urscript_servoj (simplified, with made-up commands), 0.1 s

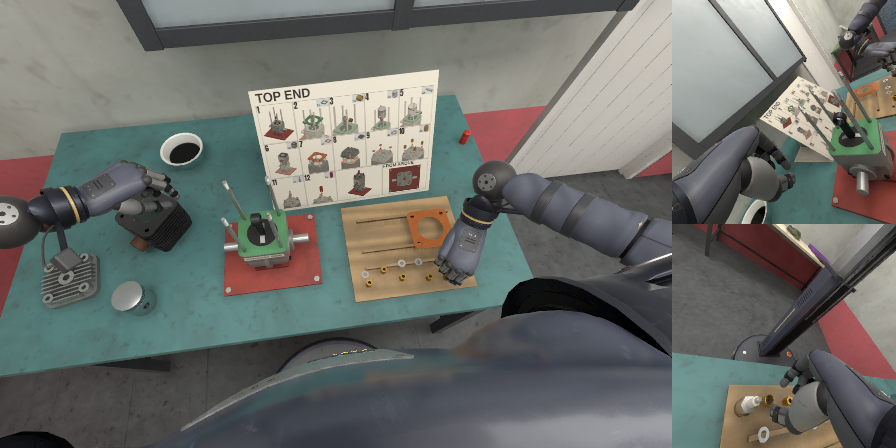R joints -1 59 -30 102 84 -89 -120, 258 -332 58, 0 0 -100, -79 62 0, 15, tips 15 25 125, 15 68 125, 6 43 74, -10 40 66, -22 39 59. L joints 33 65 -54 104 117 -29 -61, 499 201 214, 21 -37 -91, -45 79 -42, 0, tips 15 -37 124, 16 -57 125, 6 -44 74, -10 -40 66, -21 -39 60. Torso joints 769. Base. Head -16 63. Camera 111 -17 732, 43 -12 -89, -27 -96 0
right: servoj([-0.0130, 1.0300, -0.5191, 1.7885, 1.4677, -1.5607, -2.1006])
right: rq_move(214)
right: set_thumb([0.015, 0.025, 0.125])
right: set_index([0.015, 0.068, 0.125])
right: set_middle([0.006, 0.043, 0.074])
right: set_ring([-0.010, 0.040, 0.066])
right: set_little([-0.022, 0.039, 0.059])
left: servoj([0.5752, 1.1308, -0.9430, 1.8107, 2.0430, -0.5128, -1.0709])
left: rq_move(255)
left: set_thumb([0.015, -0.037, 0.124])
left: set_index([0.016, -0.057, 0.125])
left: set_middle([0.006, -0.044, 0.074])
left: set_ring([-0.010, -0.040, 0.066])
left: set_little([-0.021, -0.039, 0.060])
set_torso([0.769])
set_base([0.000, 0.000, 0.0000])
set_head([-0.2770, 1.1019])

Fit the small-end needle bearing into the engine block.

right: servoj([-0.0115, 1.0265, -0.5213, 1.7804, 1.4650, -1.5599, -2.1058])
right: rq_move(213)
right: set_thumb([0.015, 0.025, 0.124])
right: set_little([-0.021, 0.039, 0.060])
left: set_thumb([0.015, -0.036, 0.124])
left: set_index([0.016, -0.057, 0.126])
set_base([0.000, 0.000, -0.0003])
set_head([-0.2784, 1.1020])
